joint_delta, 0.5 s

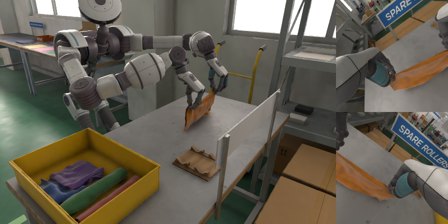R joints 106 26 -65 94 49 -93 57, 830 -15 988, -10 -1 -99, 99 1 -10, 0, tips 20 48 153, 27 65 155, 6 62 154. L joints 120 48 -82 98 66 -77 52, 831 210 1010, -10 0 -99, -99 -1 10, 0, tips 22 -52 151, 29 -69 154, 6 -65 152. Torso joints 386. Base. Camera 1429 -954 1465, -57 71 -42, 78 63 1

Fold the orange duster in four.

R502493491467499522486500t505530488i502477490m500493496 L489480500456498515478500t503478491i500517493m501503499 T502 B500500500
